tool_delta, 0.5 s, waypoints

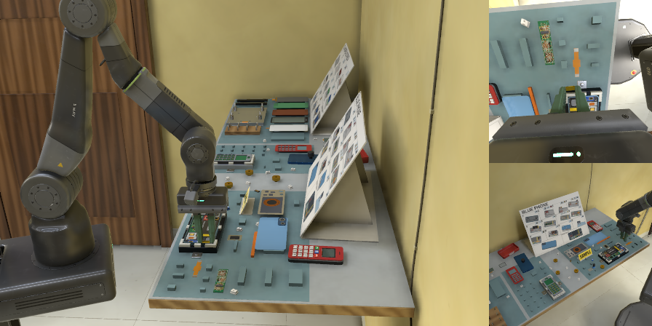R -119 652 1089, 0 100 -1, -100 0 9, 17. Base. Camera 712, -2 39 92, 100 4 0

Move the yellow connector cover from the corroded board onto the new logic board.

R394544502500499498494 B500500500
